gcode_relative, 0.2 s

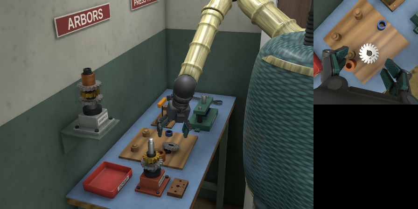R 523 60 110, 30 1 -95, -53 -83 -17, 96. Camera -290 872 774, 67 -61 -42, -68 -73 -3

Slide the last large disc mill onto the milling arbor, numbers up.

G91 G1 X3.1 Y-8.2 Z-7.3 A0.8 B0.2 C-7.7 S95.6
